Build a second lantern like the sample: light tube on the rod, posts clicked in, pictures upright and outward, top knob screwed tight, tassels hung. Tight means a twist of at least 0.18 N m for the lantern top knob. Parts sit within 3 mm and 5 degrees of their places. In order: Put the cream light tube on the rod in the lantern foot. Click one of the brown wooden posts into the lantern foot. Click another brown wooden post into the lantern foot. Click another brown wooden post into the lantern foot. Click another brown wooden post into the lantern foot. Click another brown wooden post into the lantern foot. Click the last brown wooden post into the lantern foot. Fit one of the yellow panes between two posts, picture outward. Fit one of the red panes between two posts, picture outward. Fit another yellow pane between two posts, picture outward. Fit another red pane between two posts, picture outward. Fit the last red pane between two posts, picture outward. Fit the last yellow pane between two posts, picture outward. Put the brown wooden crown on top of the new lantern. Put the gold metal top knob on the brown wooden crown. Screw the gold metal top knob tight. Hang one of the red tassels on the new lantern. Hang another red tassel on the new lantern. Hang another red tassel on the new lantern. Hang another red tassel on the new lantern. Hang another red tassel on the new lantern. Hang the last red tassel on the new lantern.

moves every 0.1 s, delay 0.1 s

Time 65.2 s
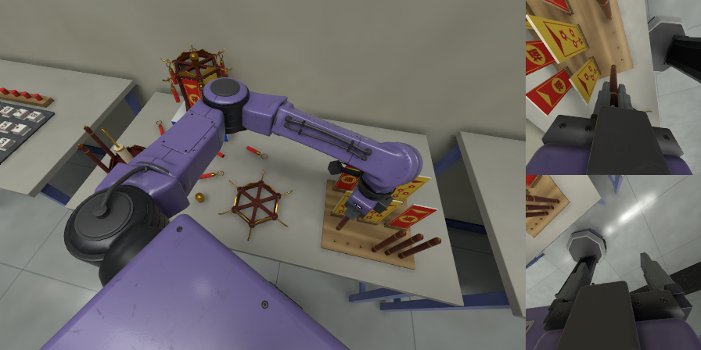C557 R627594224500600500580500440094e609579152 L556637308501600500431501427015e479578341 E537557

L435495537500501501500e426497509
L435496537e427498501
L434497536e425498494
L434497535e427500486
L434498534
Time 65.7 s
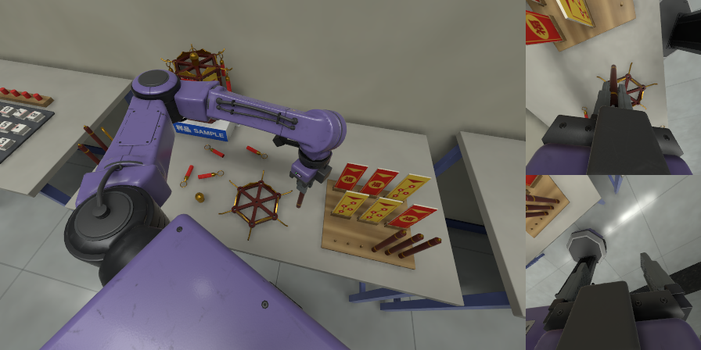C557 R627594224500600500580500440094e609579152 L526634325501600500431501428015e444577345 E537557

L434498534
L433499534
L432499533
L432499532500501501500
L432499532
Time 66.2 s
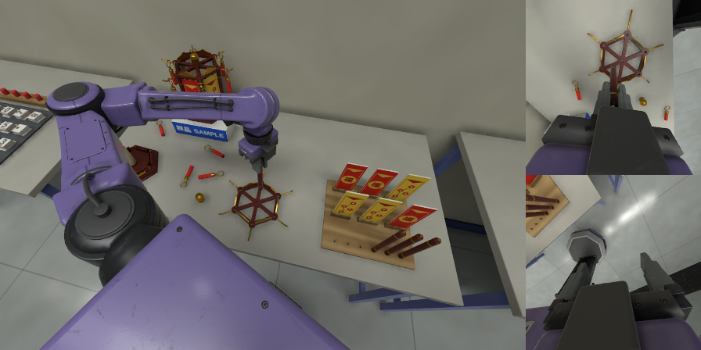C557 R627594224500600500580500440094e609579152 L495633341501600500431501428015e411575331 E537557

L432499532
L432499532
L431500531
L431500531e480496463
L431500530e484496468
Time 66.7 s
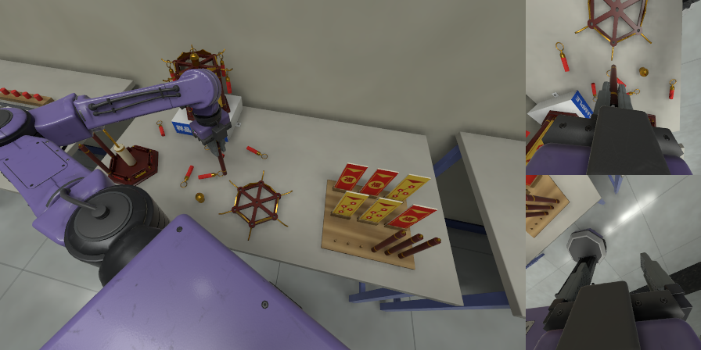C557 R627594224500600500580500440094e609579152 L464633355501600500430501429015e393574310 E537557

L431500529
L431501529500501501500
L431500529
L430501529
L430501528
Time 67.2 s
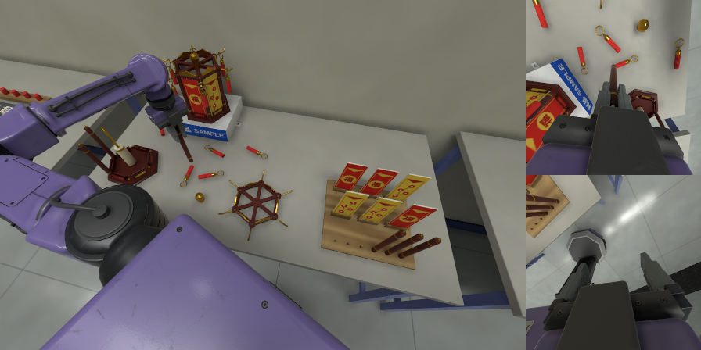C557 R627594224500600500580500440094e609579152 L432633369501600499429500429015e387573298 E537557

L430501527
L430501527
L430501527
L431501527
L434501525
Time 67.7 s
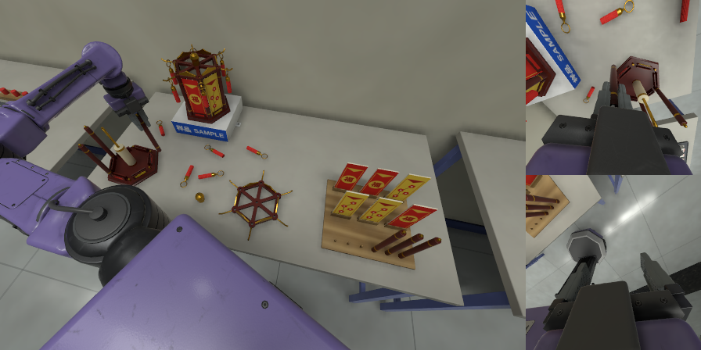C557 R627594224500600500580500440094e609579152 L399633382501600499429500429015e387575299 E537557

L438501523
L448502519
L460504515501501502500
L476510510
L488516506
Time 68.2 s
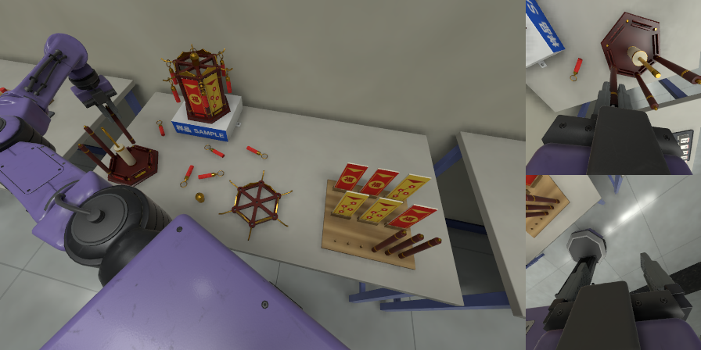C557 R627594224500600500580500440094e609579152 L373634391501600499429500429015e393575310 E537557

L496513502
hold
L500501500
hold
hold
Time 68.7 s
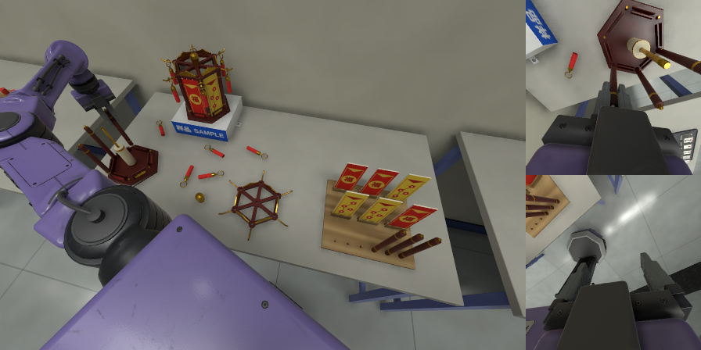C557 R627594224500600500580500440094e609579152 L369639393500600500429500430015e394576313 E537557

L500504500500500499500
L500509500
L500513500
L500514500
L500515500
L500515500
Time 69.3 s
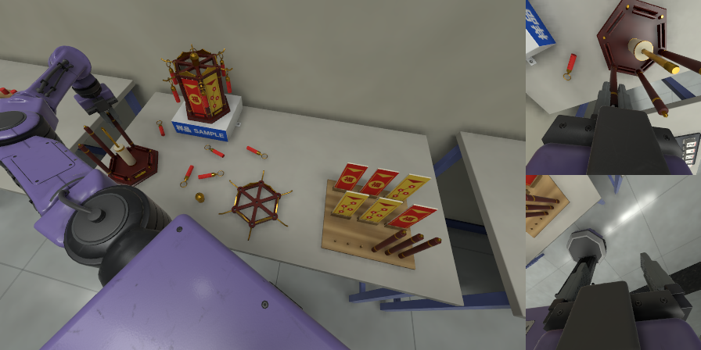C557 R627594224500600500580500440094e609579152 L369643393500600500429500430015e395576314 E537557

L500511500
hold
L499504501
L500498501
L500497500
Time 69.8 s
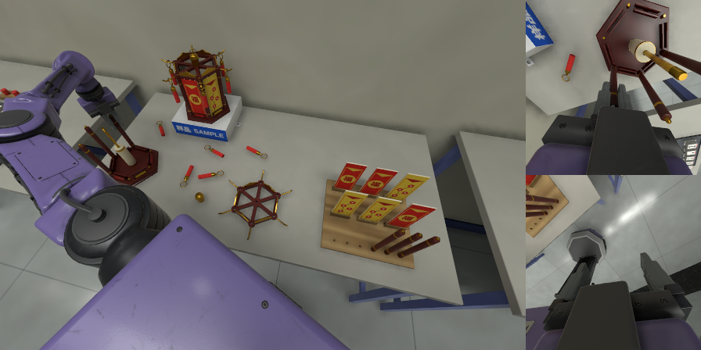C557 R627594224500600500580500440094e609579153 L369645393500600500429500430015e395576315 E537557

hold
hold
hold
hold
L500498500
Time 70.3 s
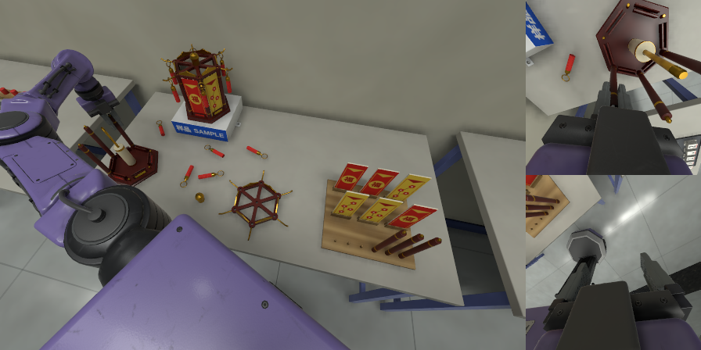C557 R627594224500600500580500440094e609579152 L369645392500600500429500430015e395576313 E537557

L500500500500500499519
hold
hold
L500501500500500500500
L500499500
